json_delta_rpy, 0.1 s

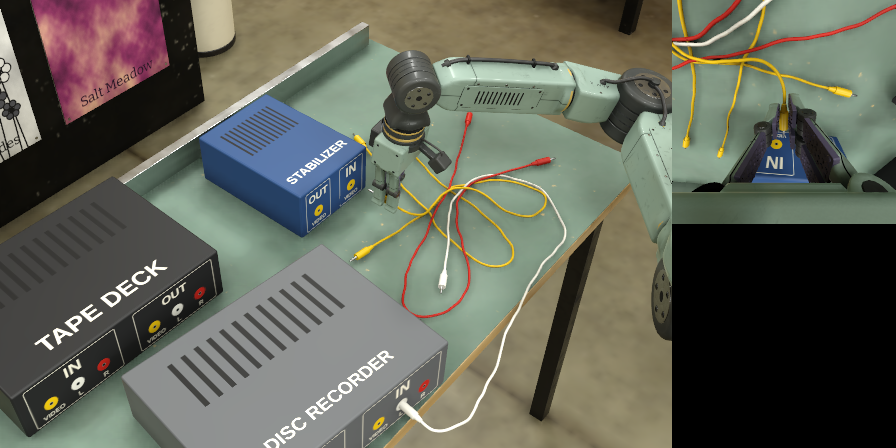R 719 -146 64, 14 -4 -99, 14 99 -2, 10. Base. Camera 322 845 1038, 32 -64 -70, -90 -44 -1

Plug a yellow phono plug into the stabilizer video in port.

{"arm": {"position": {"x": 4.0, "y": -1.5, "z": -3.8}, "rotation": {"roll": 0.5, "pitch": 1.7, "yaw": -1.6}, "grip": 0.00}}
